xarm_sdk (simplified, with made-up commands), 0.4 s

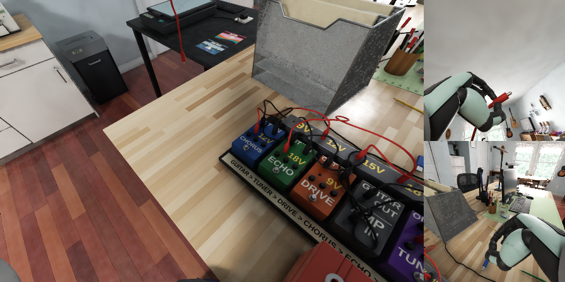R 498 -420 301, 27 58 -77, 91 -42 0, 0, tips 14 34 90, 16 44 91, 6 37 57. L 488 142 666, 19 -96 -22, -38 14 -91, 1, tips 16 -29 90, 16 -48 91, 5 -38 52. Base. Head 16 38. Camera 200 25 479, 59 22 -78, 27 -96 -7
right.set_servo_cartesian([497.6, -419.7, 300.5, -179.9, -39.9, 65.0])
right.set_gripper_position(0)
right.move_thumb(14.4, 34.0, 89.8)
right.move_index(15.9, 43.6, 91.1)
right.move_middle(5.8, 37.2, 56.5)
left.set_servo_cartesian([487.8, 142.0, 665.6, -103.8, -20.0, -164.2])
left.set_gripper_position(10)
left.move_thumb(15.5, -29.4, 90.2)
left.move_index(15.5, -48.2, 91.3)
left.move_middle(5.5, -37.9, 52.2)
base.move(0.0, 0.0, 0.0)
head.move(16.1, 38.2)

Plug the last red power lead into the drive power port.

right.set_servo_cartesian([496.2, -421.4, 300.5, -180.1, -40.1, 65.2])
right.move_thumb(14.7, 35.3, 89.5)
right.move_index(15.9, 41.8, 90.2)
right.move_middle(5.8, 37.2, 56.7)
left.set_servo_cartesian([486.1, 139.9, 666.4, -103.9, -19.9, -164.2])
left.set_gripper_position(0)
left.move_thumb(16.0, -37.5, 86.3)
left.move_index(17.1, -40.1, 86.3)
left.move_middle(5.5, -37.7, 52.3)
base.move(-1.2, -0.3, 0.0)
head.move(16.0, 38.2)
